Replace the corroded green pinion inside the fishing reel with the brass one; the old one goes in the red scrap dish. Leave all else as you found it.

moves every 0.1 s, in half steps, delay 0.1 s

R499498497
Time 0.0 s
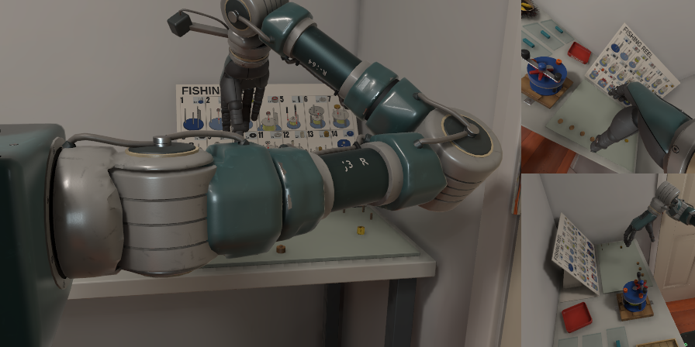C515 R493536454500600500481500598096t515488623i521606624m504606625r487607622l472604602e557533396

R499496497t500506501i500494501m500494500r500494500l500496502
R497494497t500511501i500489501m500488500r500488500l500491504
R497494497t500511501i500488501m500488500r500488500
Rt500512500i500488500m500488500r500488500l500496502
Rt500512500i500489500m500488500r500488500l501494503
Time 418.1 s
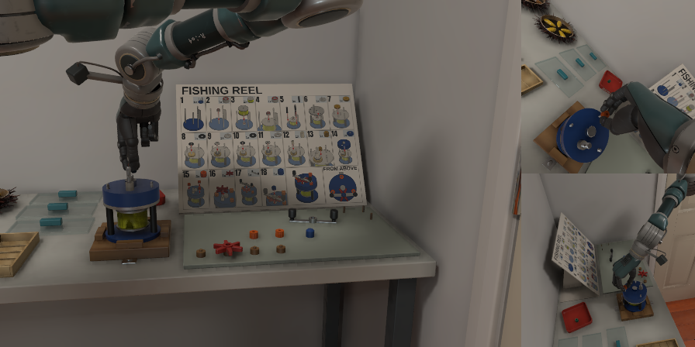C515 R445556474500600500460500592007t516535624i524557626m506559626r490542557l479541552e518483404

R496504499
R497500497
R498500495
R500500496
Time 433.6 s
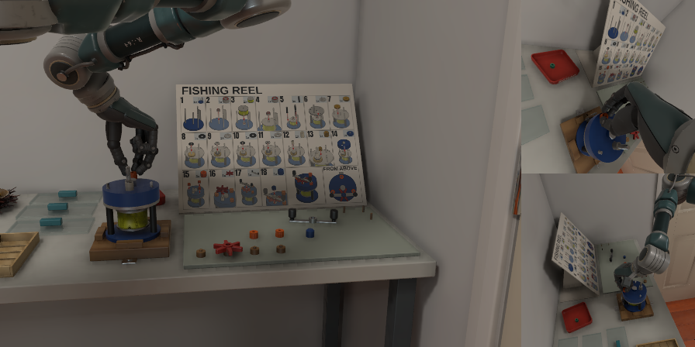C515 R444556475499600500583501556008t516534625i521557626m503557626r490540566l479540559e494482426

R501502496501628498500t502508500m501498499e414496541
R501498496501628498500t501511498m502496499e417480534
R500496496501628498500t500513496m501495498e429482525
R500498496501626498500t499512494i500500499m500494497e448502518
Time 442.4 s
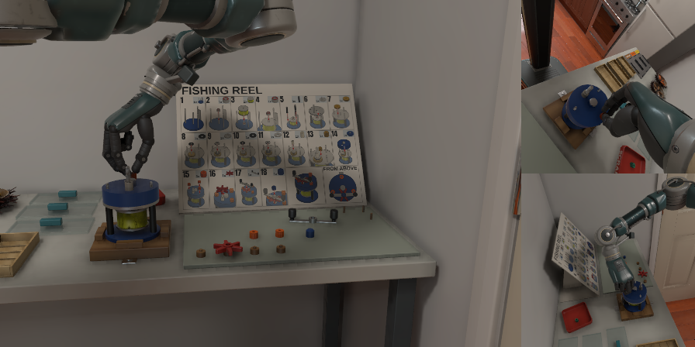C515 R444557474501600500405501469002t514541620i522558625m504558625r490540566l479540559e508487416

R495500496501604503500i499498500m500497501e555476444
R493500495502582501500
R493500495502548501500
R495496496502514501500
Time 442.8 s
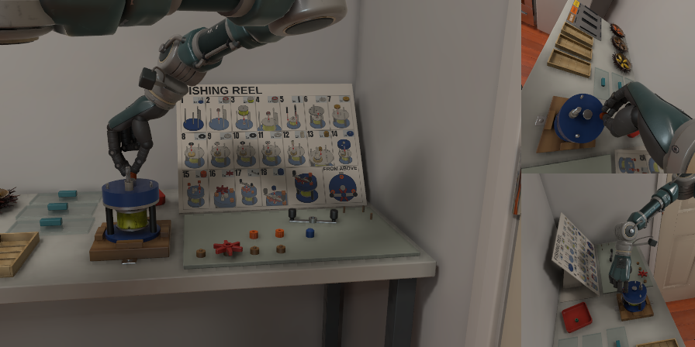C515 R444557474500600500406500534001t513540620i521557625m503556626r490540566l479540559e516483407

R498486495501484498500
R498480495501456498500e484498517
R499484497501424498500i500501500m501500499e469512535
R501494498500402500500e448520554
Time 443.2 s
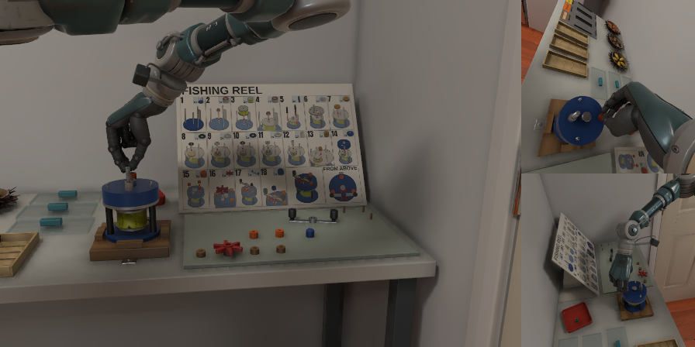C515 R444554473500600500402500518000t515544619i521556625m503555626r490540566l479540559e513483410

R501500498498386499500m500501500
R499498497500376500500
R498496499500372500500
R499498497499370497500
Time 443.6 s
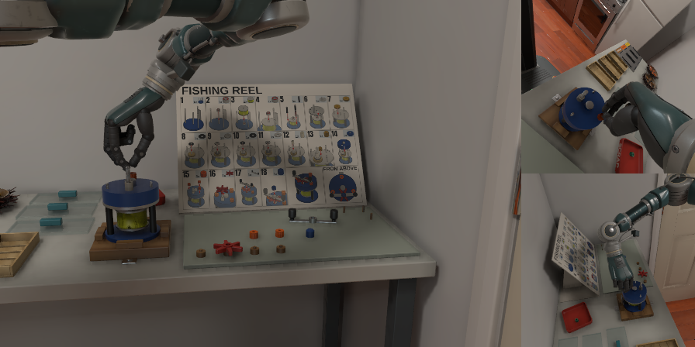C515 R444554474499600501419500442000t515544619i521557625m504556625r490540566l479540559e497487424

R501498498499370497500
R501498498499370497500e406490542
R502498501501372496500
R500496500501372496500e438466520
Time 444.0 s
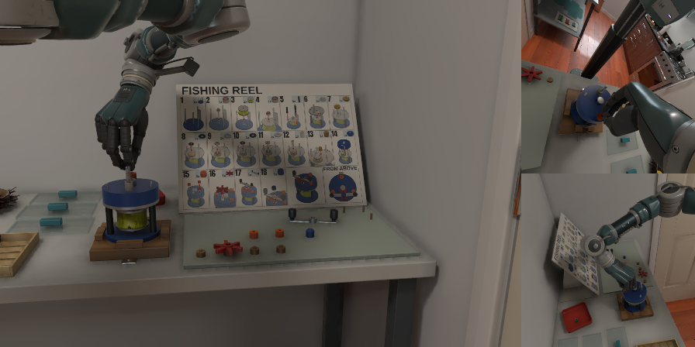C515 R444554474499600500495500400000t515544619i521557625m504556625r490540566l479540559e480485433

R500498500500370496500
R502498501500370496500e474462505
R500500500501372498500
R500498500501372498500
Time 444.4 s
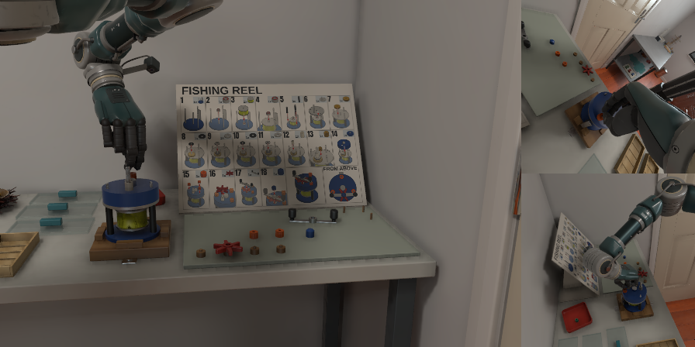C515 R444554474500600500575500434000t515544619i521557625m504556625r490540566l479540559e475478433

R498498499501372498500
R496498499498372499500
R497498497498372499500
R497500497498372499500
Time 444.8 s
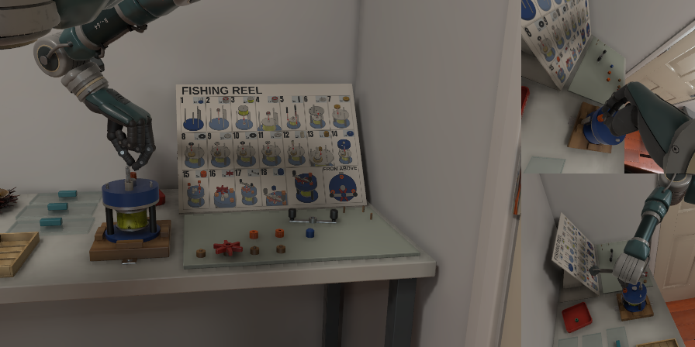C515 R444554475500600500598500518000t515544619i521557625m504556625r490540566l479540559e484471429

R498500495500374500500e590500452
R495500496500374500500
R495500496499372502500e611530428
R497500497499374502500
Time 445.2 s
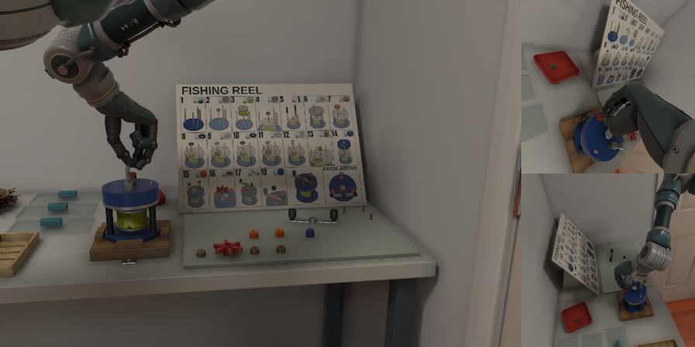C515 R444554474500600500548500588000t515544619i521557625m504556625r490540566l479540559e503472418

R500502496502386501500
R499500497502400501500
R499502497499418502500
R500500500501452503500
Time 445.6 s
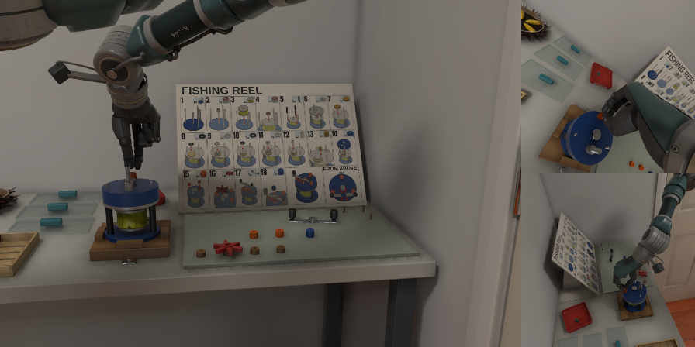C515 R443555474501600500473500596000t515544619i521557625m504556625r490540566l479540559e515475407

R500500500501484503500
hold
hold
hold
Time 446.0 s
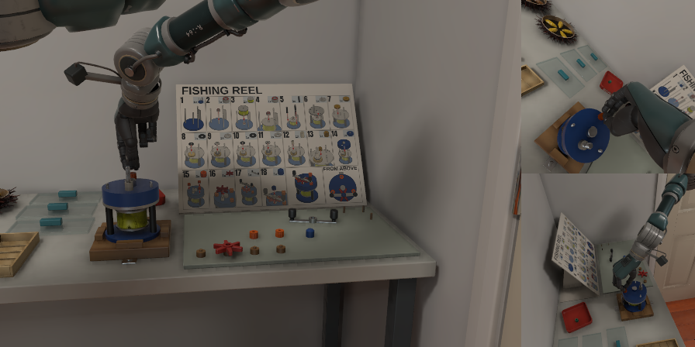C515 R444555474500600500460500592000t515544619i521557625m504556625r490540566l479540559e516475406

Rt499494505
hold
R498498499
hold
hold
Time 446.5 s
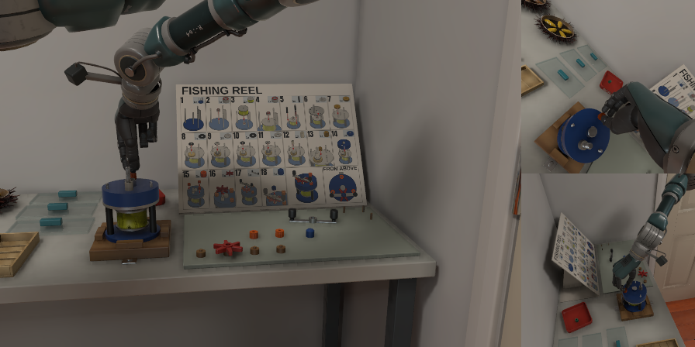C515 R444555474500600500460500592004t514538624i521557625m504556625r490540566l479540559e516475406

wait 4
R497508497
R497516497500502500500e501520503
R497514497500520500500e500528504
R499504497500546500500e493528512
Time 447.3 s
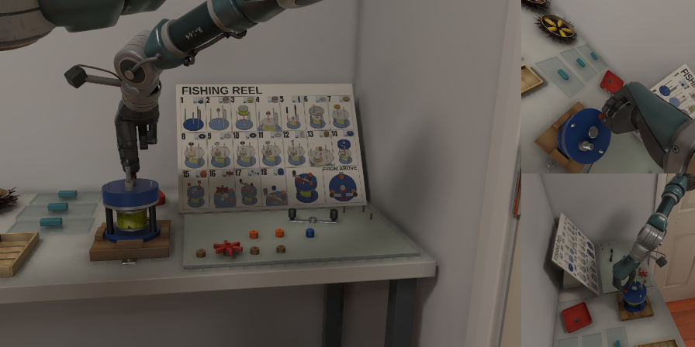C515 R443556474500600500461500592004t514538624i521557625m504556625r490540566l479540559e516478407

R498504499501580498500t501501500e474530533
R497504501501608498500
R497504501501624498500t502501501i500499501
R499502502503628499500
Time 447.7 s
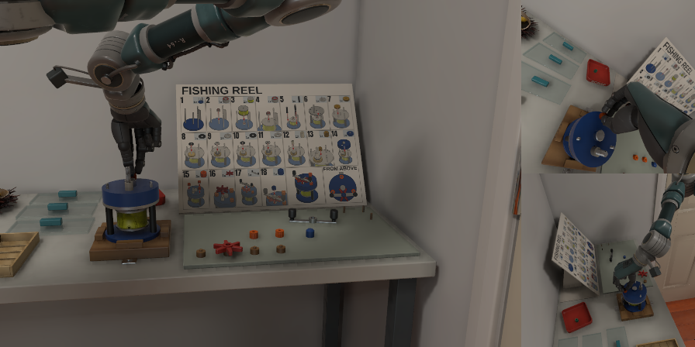C515 R444556474500600500520500598004t513538624i521557625m504556625r490540566l479540559e507482416

R500504500501628498500t503501501e408502568
R500504500501628498500t504501500
R501504498501628498500t505501499i500500499e413510549
R501504496501628498500t505500498e414494543
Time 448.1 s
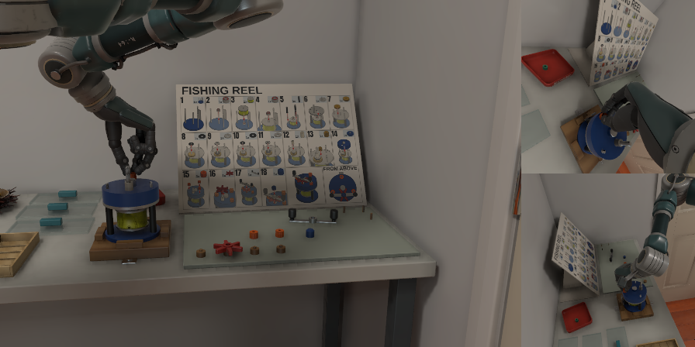C515 R443556475499600500588501547003t514539625i521556626m504556625r490540566l479540559e490484428

R503504497501628498500m501499500e417480535
R503502497501628498500t503499499i500501499e427476527
R501500496500628500500t501498500i500501500
R500500496500628500500t499498502e466510510
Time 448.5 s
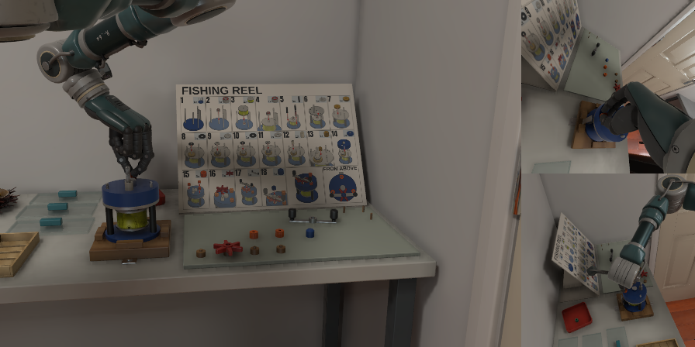C515 R444557474500600500592500462004t518538623i521557625m504556625r490540566l479540559e476481434

R500502496500626500500t498499503m499498500
R497500497502626501500i500499500m499497499
R498500495502626501500t498503501e527522492
R498500495502628501500t498507499m500496498
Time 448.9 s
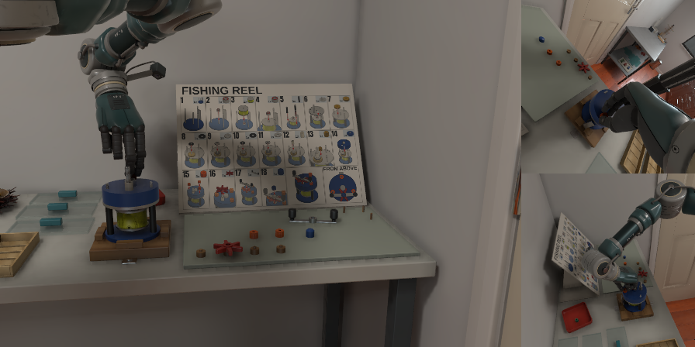C515 R444557474500600500529500404008t516534626i521557625m503556626r490540566l479540559e477484434

R498500495502628501500
R497502492501626503500
R496500494501626503500t498503496m501501500
R496500494501626503500t497496496i500498500m502501500
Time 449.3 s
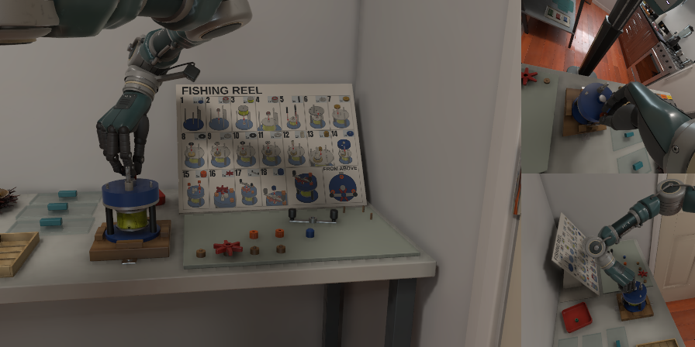C515 R444557474501600501445501417007t515535627i521557625m503555625r490540566l479540559e493486427

R495500496501628503500t496495495m503501500
R495500496501626503500t499503494
R497500497501616503500t501506499m500498500
R499500497502604501500t502506502m498497500
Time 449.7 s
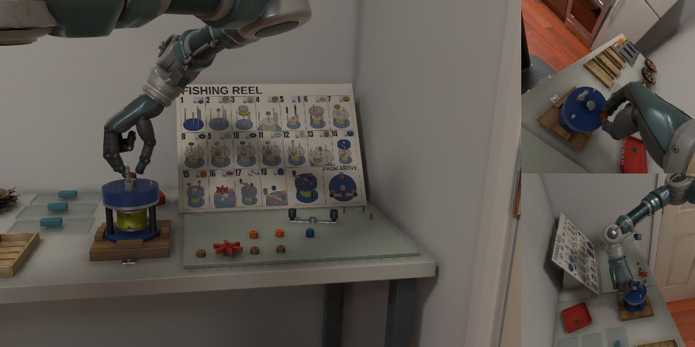C515 R444557473501600500401501489008t512534620i521556626m506557625r490540566l479540559e510484413

R497498497502582501500t502504504i499500499m497495499
R497500497502550501500t503508503i499501499m498493498
R497498497502514501500t504507502m499493498
R497490497500486500500i500501501m500496498
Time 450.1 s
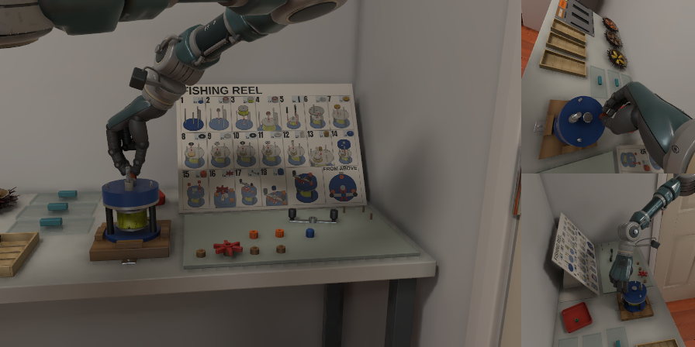C515 R444556474500600500407500537000t513540625i520556625m503553625r490540566l479540559e515480408

R497486497500456500500t504502500i501500501m501499498
R498488495501424498500t502498499m502502497
R500492496501402498500t499496499m502504500
R499496497500386500500t498496499m501503502e428514566
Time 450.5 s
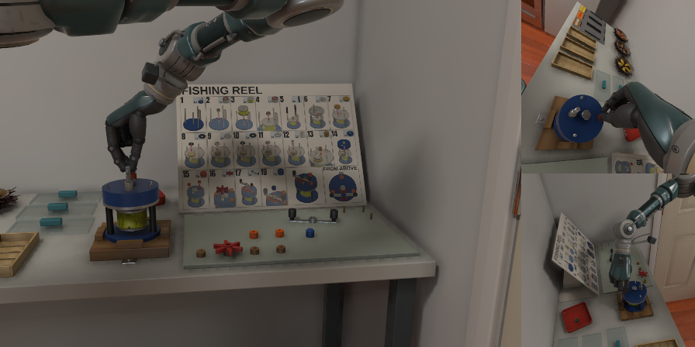C515 R444555473501600500400501501000t517542625i521557626m504553623r490540566l479540559e510483414

R500498500500376500500t498497500m500502502
R498498499500372500500
R499498497498370499500t499499500e392504564
R501496498499370497500
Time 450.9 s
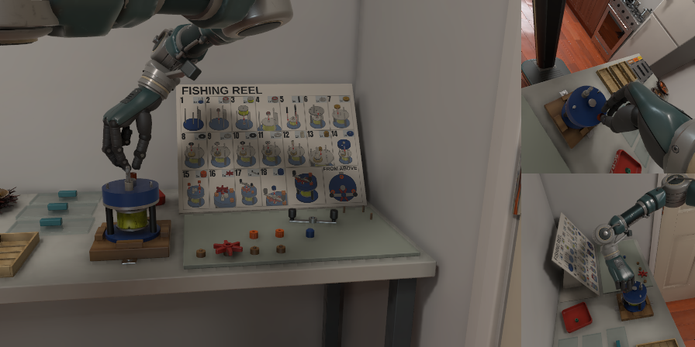C515 R444555474499600501433500425003t515538625i521557626m504556625r490540566l479540559e492485427

R502494501501370498500
R500496500501372498500
R502498501500372496500e439478518
R502498501501372496500
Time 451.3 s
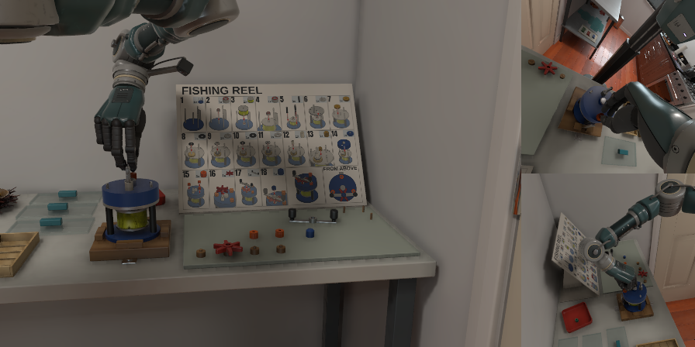C515 R444554474498600500517500401004t514538624i521557626m504556625r490540566l479540559e477483433

R499498502501370496500
R500498500501370498500
R498498499501372498500
R498498499501372498500
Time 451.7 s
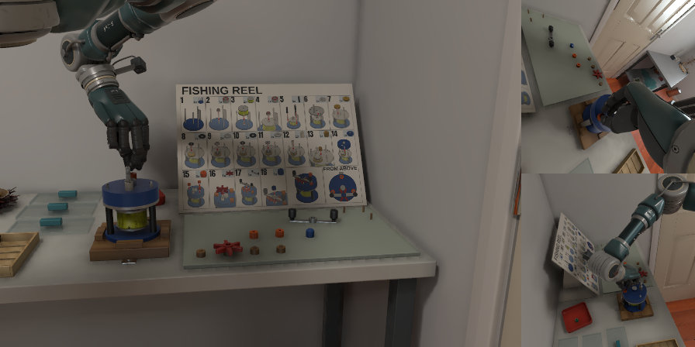C515 R444554474499600500588501452004t514538624i521557626m504556625r490540566l479540559e477476433

R496500499499372497500
R496500499498372499500
R497498497500374500500
R498500495500374500500e590494452
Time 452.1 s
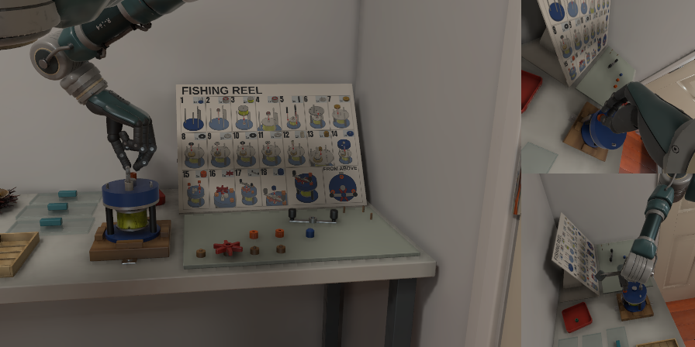C515 R444554475500600500592500539004t514538624i521557626m504556625r490540566l479540559e488471427

R496500494500372500500e601512442
R495500496499372502500e613534427
R497498497499374502500
R499500497502386501500
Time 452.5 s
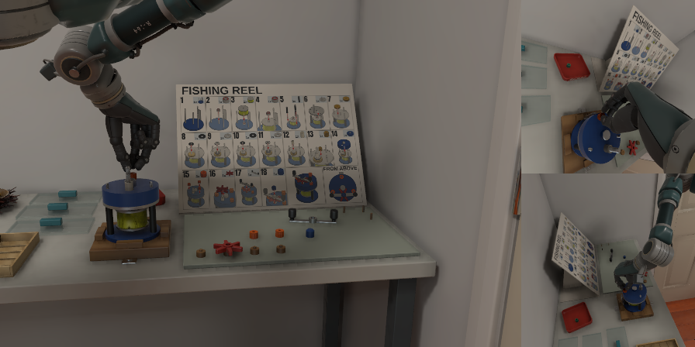C515 R443554474500600499527501596004t514538624i521557626m504556625r490540566l479540559e508475414

R499502497502400501500
R499504497499420502500
R500500500499452502500
hold
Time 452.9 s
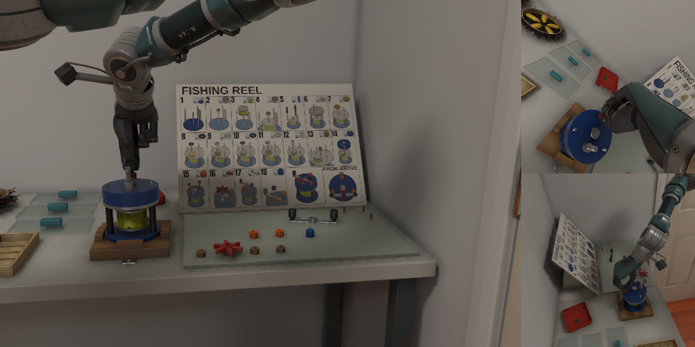C515 R443555474501600500463501593004t514538624i521557626m504556625r490540566l479540559e515475406

hold
hold
hold
R498508499
R498516499500504500500e501518503
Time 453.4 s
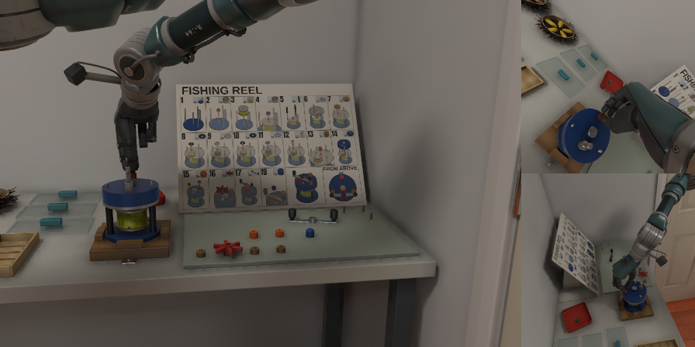C515 R444555474500600500460500592004t514538624i521557626m504556625r490540566l479540559e516476406

R499514497500522500500e500528504
R499506497500546500500e493528512
R498506499500580500500e477532530
R497504501501608498500m499499501
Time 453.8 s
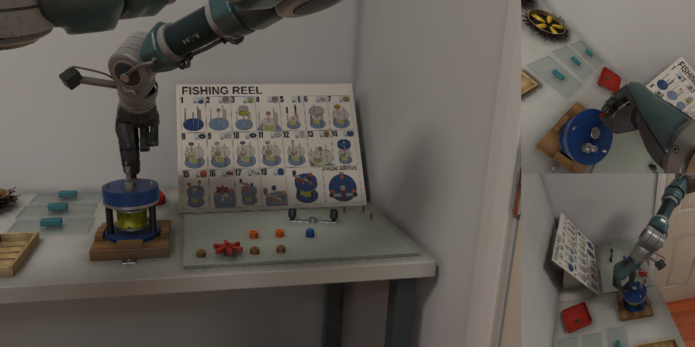C515 R444556474500600500474500596003t514538624i521557626m504556625r490540566l479540559e515479407

R497504501501624498500t501500501
R497504501501628498500t502500501m499498501
R500504500501628498500t503500501m500499500e408502568
R501504498501628498500t504501500m501500499
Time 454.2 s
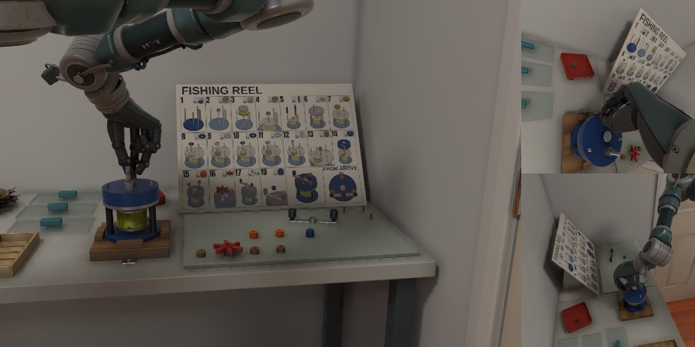C515 R444556475499600500560501580003t513538625i521557626m503555626r490540566l479540559e498483423

R501504498501628496500t505500499m502500498e410514552
R501506498501628498500m502501498
R501506496501628498500t505500499m501501498
R500504496501628498500t503499500
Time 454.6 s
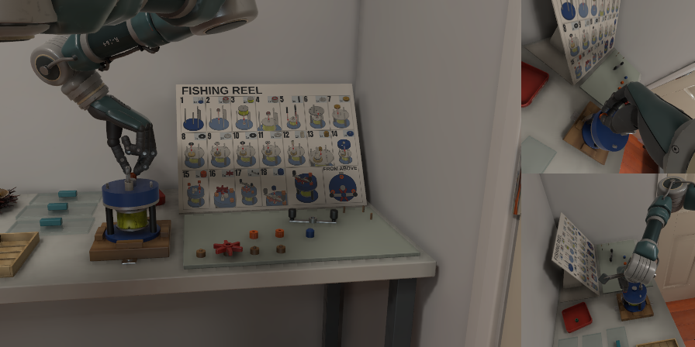C515 R444557475499600500600501505003t516538624i521557626m505557624r490540566l479540559e483487431

R500502496501628498500m499498500
R500502496500628500500
R500502494502628501500t499499501m499497502
R498502495502628501500t498499502m499496502e491470505
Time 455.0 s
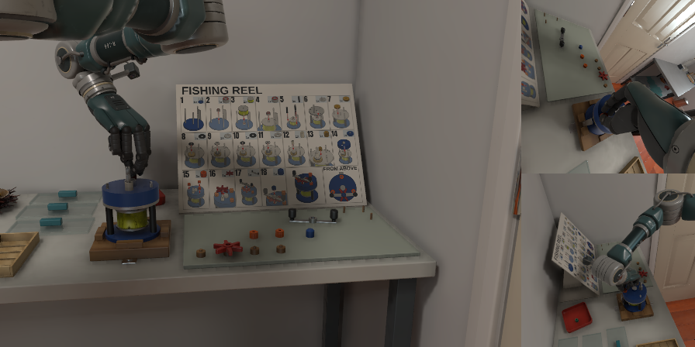C515 R445557474500600500567500426004t518538624i521557626m504557624r490540566l479540559e478494433

R496502494502626501500t497500502m499495502
R497500497502628501500t496503501
R499502493499628502500t497506499i499499499m501495498
R498500495499628502500t498509496m501499497e573478469
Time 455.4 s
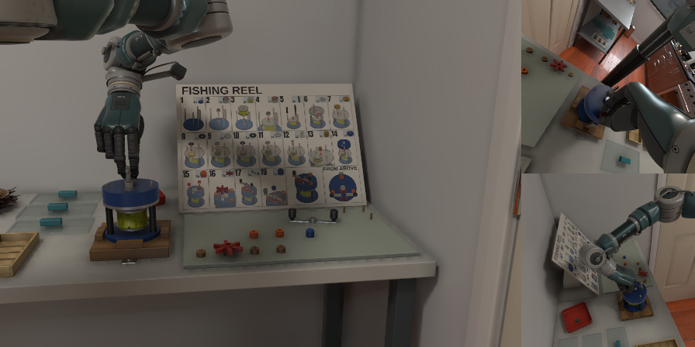C515 R444557474501600501486501401007t515534627i521557626m503555628r490540566l479540559e484490431

R496500494501628503500
R496500494502628501500t499505497i500499500m501501498
R496500494501628503500t499507496i501498500m501500497
R495498496501626503500t501510495i501497500m501499497
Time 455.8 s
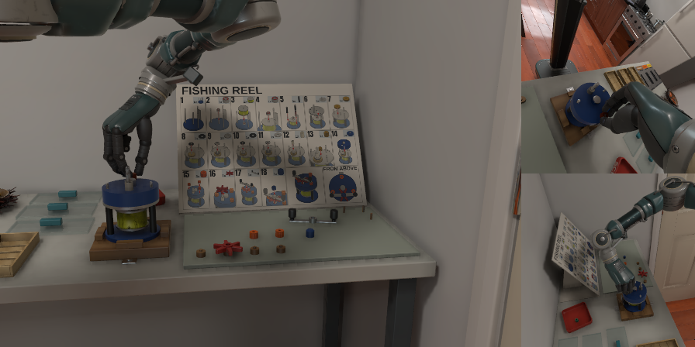C515 R444558474501600500414501448008t513534625i521558625m504557626r490540566l479540559e503486420

R493498497501616503500t502513495i500496500m501497497
R493496497501606503500t503515496i499495500m501494499
R493496497501584503500t503517497i498494499m500492500e532468463
R493498497501550503500e517478479
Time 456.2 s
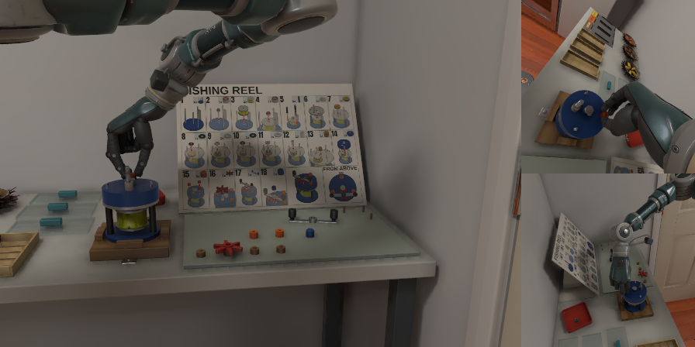C515 R444557474500600500403500524006t513536624i522558627m505558625r490540566l479540559e514481409

R494494498500514500500t500502500i500503500m499498500
R496486499500486500500t501504498i501509500m499498498
R497484497501458498500t501504498m499499497
R500488496500426500500t500500499i500499499m500500499
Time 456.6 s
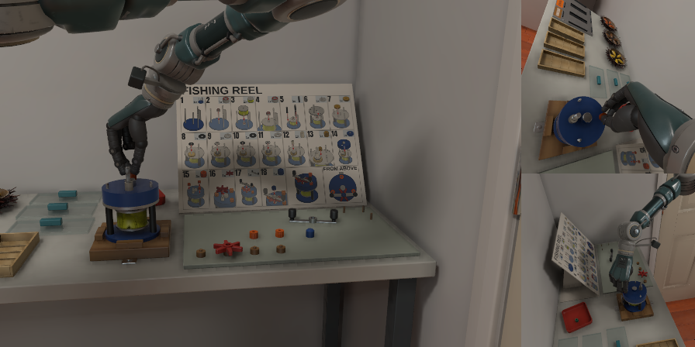C515 R443555474500600500404500530003t514540624i521563627m504554625r490540566l479540559e514481409

R501494496500402500500t499498501i500493499m500501501
R501496498500384500500
R498496499500376500500
R498498499498372499500e395506572
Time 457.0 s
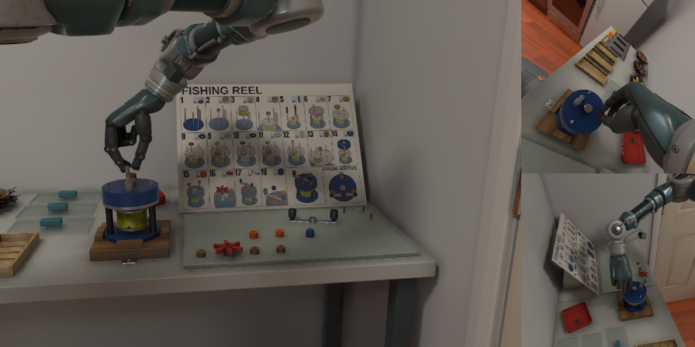C515 R444555474500600501404500472003t514539624i521558626m503555625r490540566l479540559e506485417

R498498499499372497500m501500500
R500496500501370498500e394492554
R501496498499370497500
R502496501500370496500
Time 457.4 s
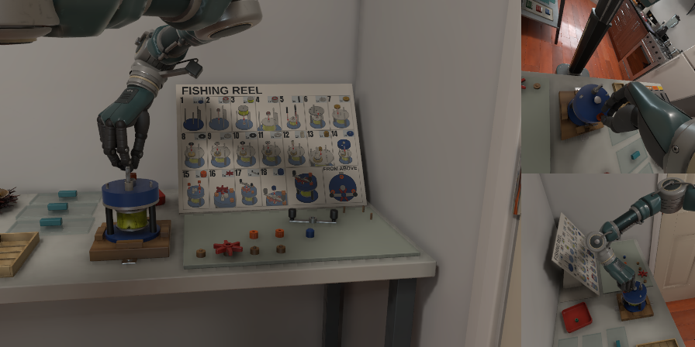C515 R444555474498600500473500404003t513539624i521557626m504555625r490540566l479540559e482484432

R500498500501372496500
R500496500501372496500
R500496500501372496500e479468504
R500498500501370498500
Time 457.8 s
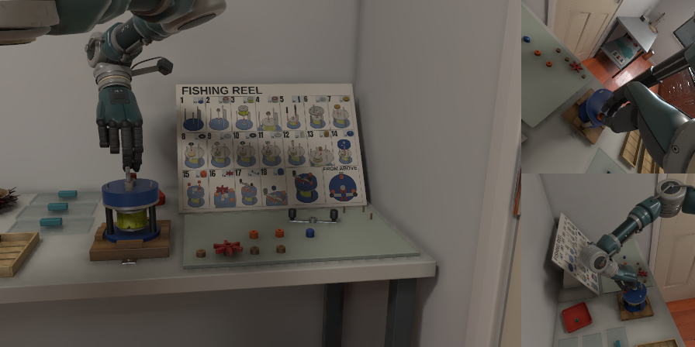C515 R444554474499600500558501419003t513539624i521557626m504555625r490540566l479540559e475480434

R498498499499372497500
R498498499499372497500
R498500499498372499500
R496500499498372499500
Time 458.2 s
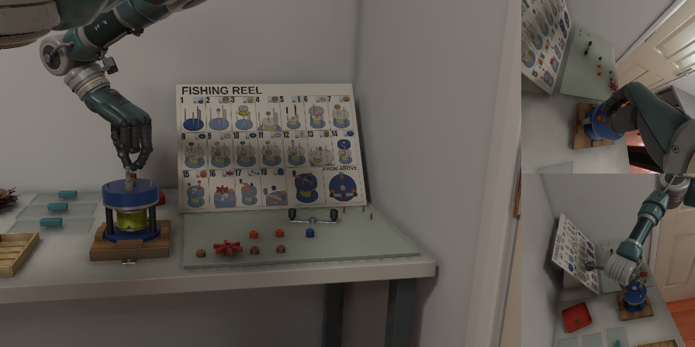C515 R444554475500600500600500496003t513539624i521557626m504555625r490540566l479540559e481473431

R497500497500374500500
R495500496500374500500e588494453
R496500494499372502500e604514440
R497498497500372500500
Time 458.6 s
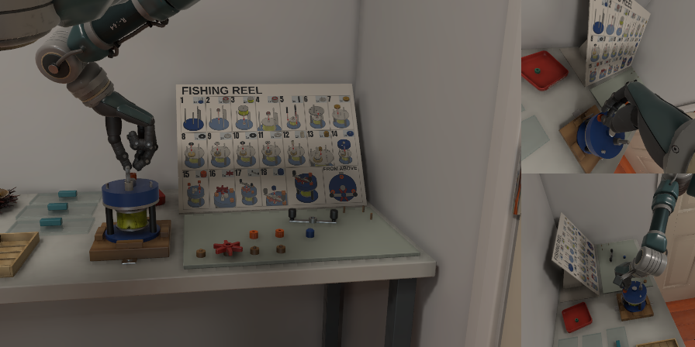C515 R443555474500600500566500575003t513539624i521557626m504555625r490540566l479540559e498471422

R499498497500374500500
R497500497502386501500
R500504496501400503500
R499502497499420502500e531496465
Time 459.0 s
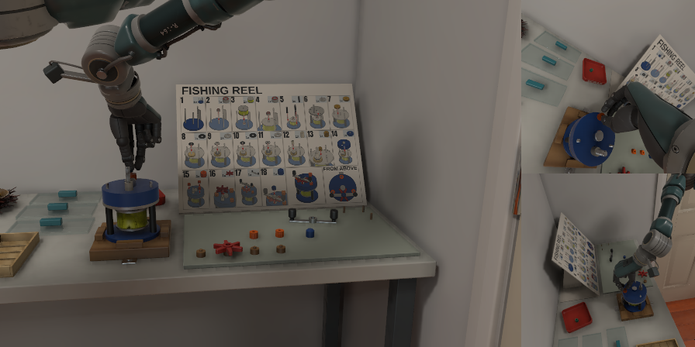C515 R444555474501600500497500600003t513539624i521557626m504555625r490540566l479540559e511473411

R500500500499454502500
R499498502501484503500
hold
R501498498500500500500
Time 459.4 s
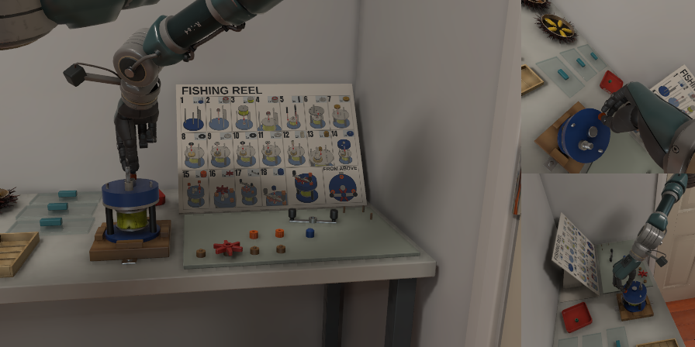C515 R443555474500600500460500592003t513539624i521557626m504555625r490540566l479540559e515473407

hold
R498500499
hold
hold
